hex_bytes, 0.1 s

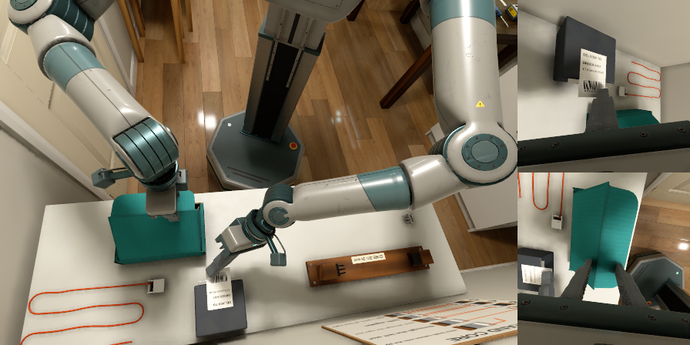R -108 614 177, 1 100 -3, -13 4 99, 48. L -9 688 39, -50 75 -44, -72 -64 -28, 0. Base. Camera 782, 14 90 40, 99 -15 0

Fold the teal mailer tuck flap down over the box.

7F88087F8800800800A0679882B8A77D27BB7BFFFF7FF801806
